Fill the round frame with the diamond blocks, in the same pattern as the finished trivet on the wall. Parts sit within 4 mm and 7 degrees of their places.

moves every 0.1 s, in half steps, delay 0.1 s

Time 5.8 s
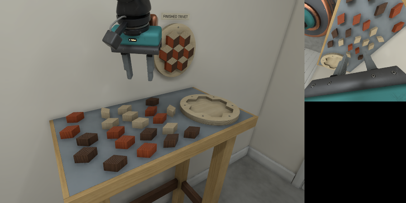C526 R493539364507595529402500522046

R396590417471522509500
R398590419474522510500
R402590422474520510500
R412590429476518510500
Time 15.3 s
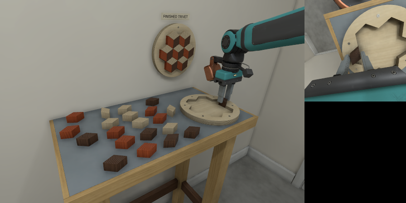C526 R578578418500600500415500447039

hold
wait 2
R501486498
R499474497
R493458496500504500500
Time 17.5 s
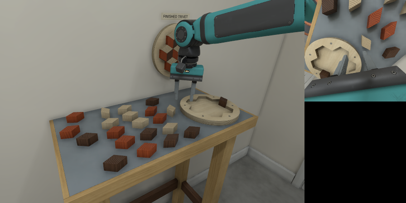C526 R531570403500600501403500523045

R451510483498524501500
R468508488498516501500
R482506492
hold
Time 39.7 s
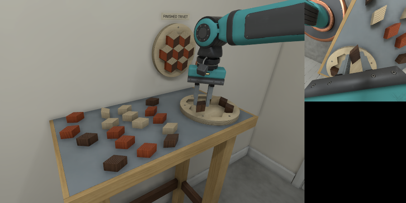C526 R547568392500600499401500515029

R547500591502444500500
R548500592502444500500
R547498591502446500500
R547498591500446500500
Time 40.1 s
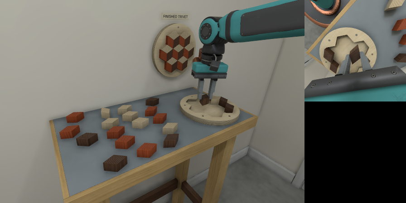C526 R554568406500600500401499486029

R545498589500448498500
R540500580500452498500
R536502570503458499500
R528504554502466501500
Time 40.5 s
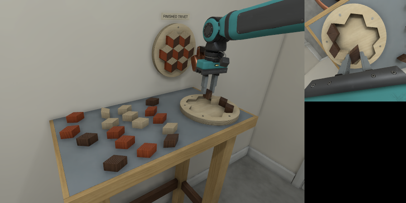C526 R560568419500600499408500461029

R523506541502474501500
R514504525500484500500
R508502514
R503500506501496498500
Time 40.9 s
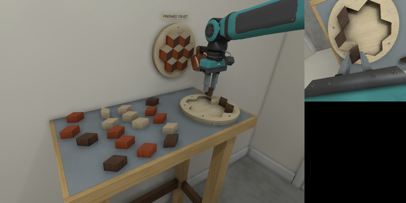C526 R563569425500600500414500449029

hold
hold
R501498498
hold
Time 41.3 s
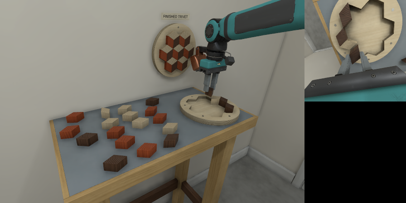C526 R564569426500600500415500448029

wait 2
R501504498
R501510498
R501516498
R501520498
R501522498
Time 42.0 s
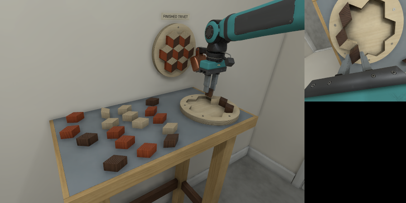C526 R564571426500600500415500448029

R502522497
R502520497
R502518497
R501518498
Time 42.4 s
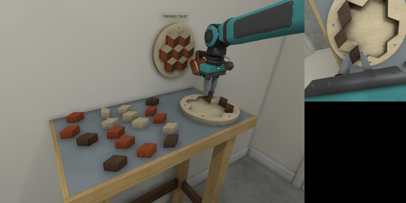C526 R564574426500600500415500448029

R503516499
R503514499
R503510499499500502510
R501506498499500502509
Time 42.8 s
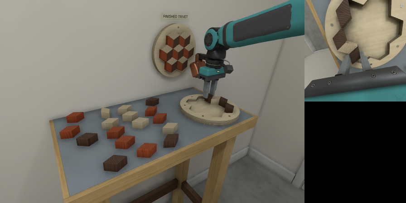C526 R564577426500600500415500448029

hold
R501500498500500500500
hold
hold
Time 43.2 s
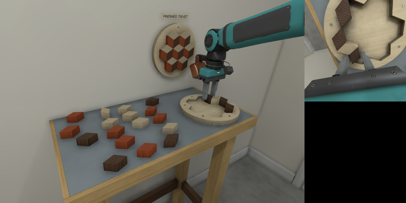C526 R564578426500600500415500447038

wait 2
R498486499
R498474496
R490460494500496500500
R481454486500492500507
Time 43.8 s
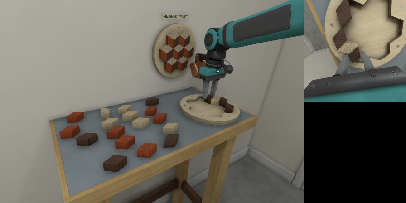C526 R564575426500600500415500447038

R457460474500484500500
R432472462500478500500
R408484447500470500500
R387492438500462500500
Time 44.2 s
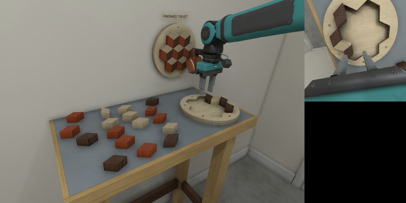C526 R556570421500600500420500440045

R375496430502458501500
R367498428500456503500
R363498429500454503500
R363498432499454501500
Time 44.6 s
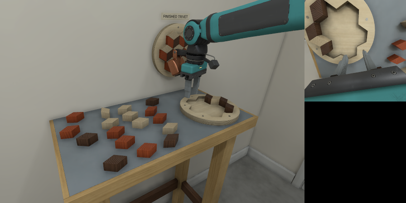C526 R540570413501600501433501426045

R361498435498454501500
R359498436498454501500
R357498436498454501500
R356500440498454501500
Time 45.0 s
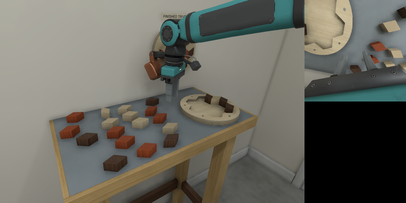C526 R517570402501600500455501411045

R359498441499456503500
R363500446499458503500
R376502452499462503500
R391506458499466502500
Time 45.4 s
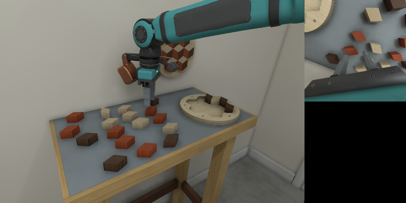C526 R498570395501600500473500404045

R414510468499472502500
R434510475500480502500
R459508483500486502500
R477504491
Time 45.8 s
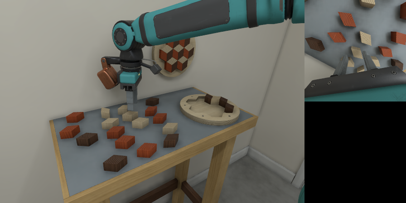C526 R485572390500600500488500401045

R489502495
hold
R500498498
hold
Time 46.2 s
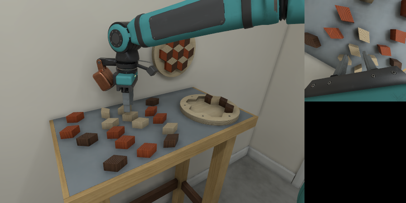C526 R483572389500600500490500401045

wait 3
R504496500
hold
hold
R504510500
R504524500
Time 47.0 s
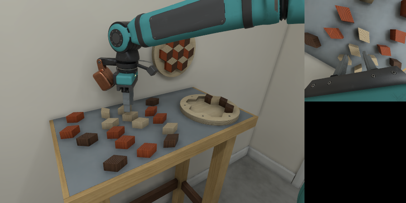C526 R483572389500600500490500401045

R504534500
R504538500
R504532500
R502522500
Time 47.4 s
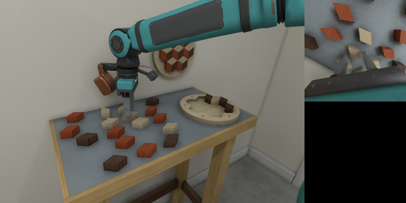C526 R483577390500600500490500401045

R502512500500500500500
hold
hold
R502498498500500500478
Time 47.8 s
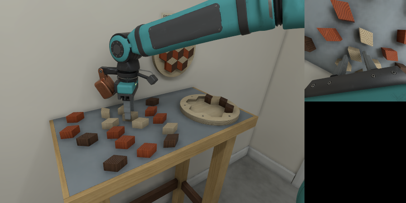C526 R483580390500600500490500401045

hold
hold
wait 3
R502484500
R504470500
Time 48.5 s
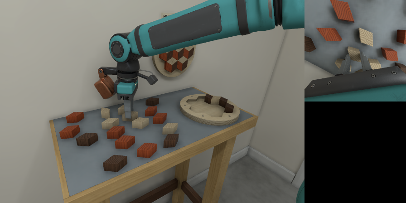C526 R483580390500600500490500401029

R506448501
R510434503
R527434511500498500500
R546446521
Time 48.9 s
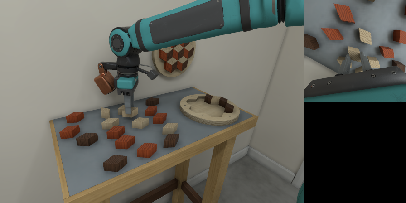C526 R484574390500600500490500401029

R576464538500496500500
R599480551500496500500
R618490561500494500500
R630492565500494500500
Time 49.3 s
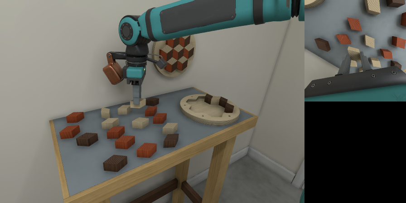C526 R492568394500600500492500400029

R634496569502494498500
R637498570502494498500
R639498571502494498500
R640498570502492498500
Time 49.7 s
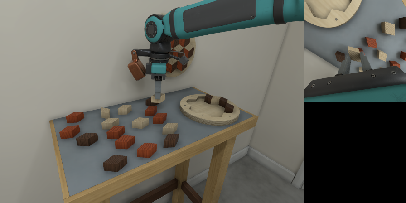C526 R511567405499600500495499400029

R640498569
R637498571502492500500
R634498568500494498500
R630498567500494498500
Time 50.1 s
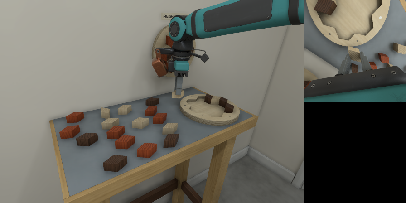C526 R531567415499600500498500400029

R619500561500494498500
R604502552
R584506540502496498500
R564506531502496498500
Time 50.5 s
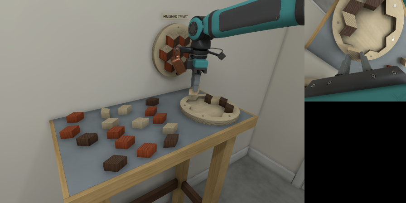C526 R551568426499600499501499400029

R542504519
R524502510
R512500504
hold
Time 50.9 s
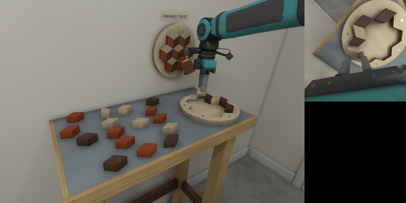C526 R557569429500600500503500400029

hold
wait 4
R498498498
hold
hold
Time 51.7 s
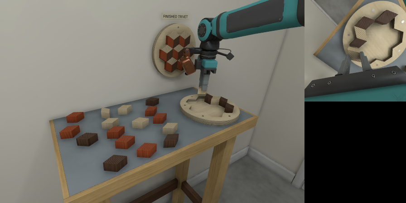C526 R557569429500600500503500400029

hold
hold
R500504498
R498510498
R498518498
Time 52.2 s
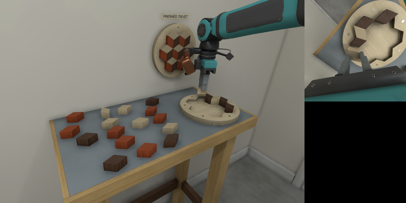C526 R557569429500600500503500400029

R500522498
R502522496
R504522496
R504520496
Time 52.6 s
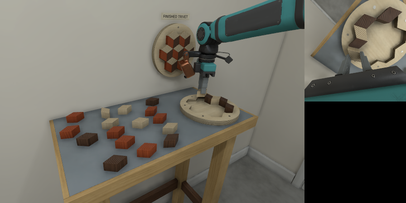C526 R557573429500600500503500400029

R502520498
R502518500
R502516502
R502514502
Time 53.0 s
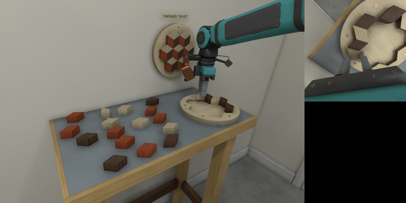C526 R557576429500600500503500400029

R502510500500500500510
R500506500500500500509
hold
hold
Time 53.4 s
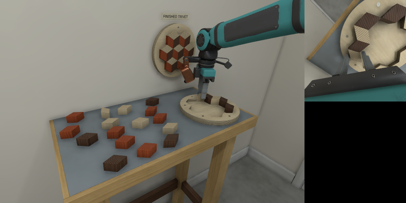C526 R557577429500600500503500400038

hold
R502498498
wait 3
R500486498
R498472496
R488458488
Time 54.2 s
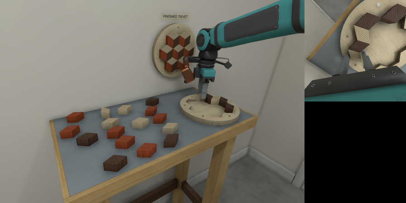C526 R557576429500600500503500400038

R477452477500500500507
R453462455
R430474434
R406486413
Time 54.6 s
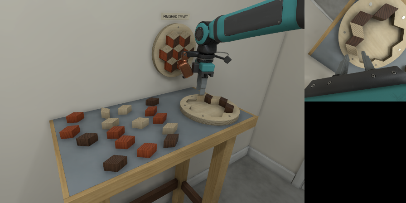C526 R552571424500600500503500400038

R393492399
R383496393500498502500
R381498389
R379498389
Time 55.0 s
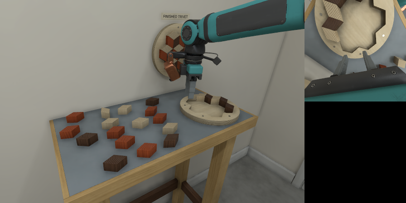C526 R538570412501600500503500400045

R381500390
R389502398
R403506409
R423510425498498502500
